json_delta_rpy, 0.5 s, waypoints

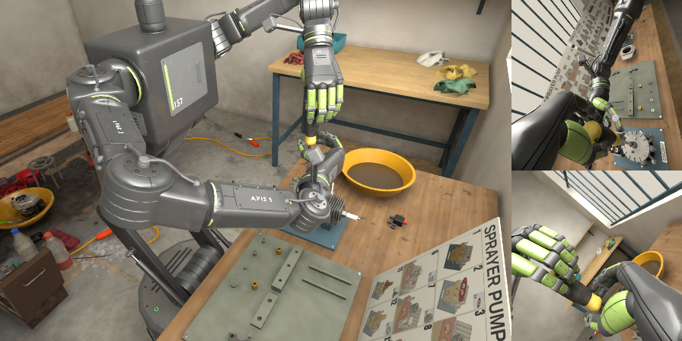R 443 -3 1077, -71 70 0, 70 71 0, 30, tips 15 24 124, 23 69 125, 6 68 125, -10 40 66, -22 39 59. L 434 2 1141, 0 0 -100, -50 87 0, 29, tips 15 -24 124, 21 -67 125, 4 -69 125, -13 -67 122, -28 -70 109. Base. Camera 627 -635 1476, -37 71 -60, 89 45 -2

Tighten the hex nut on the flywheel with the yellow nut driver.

{"right": {"grip": 0.21, "thumb": {"thumb_x": 0.1, "thumb_y": 6.6, "thumb_z": 0.0}, "index": {"index_x": 0.0, "index_y": -6.6, "index_z": 0.0}, "middle": {"middle_x": 0.0, "middle_y": -2.0, "middle_z": -0.3}, "ring": {"ring_x": -0.1, "ring_y": 0.3, "ring_z": -0.7}, "little": {"little_x": 0.2, "little_y": 0.0, "little_z": 0.1}}, "left": {"position": {"x": -0.2, "y": 0.2, "z": -0.1}, "grip": 0.24, "thumb": {"thumb_x": 0.1, "thumb_y": -3.4, "thumb_z": -0.4}, "index": {"index_x": 0.4, "index_y": 3.0, "index_z": -0.3}, "middle": {"middle_x": 0.0, "middle_y": 6.5, "middle_z": 0.6}, "ring": {"ring_x": 0.0, "ring_y": 8.3, "ring_z": 0.0}, "little": {"little_x": -0.1, "little_y": 8.4, "little_z": 0.0}}}
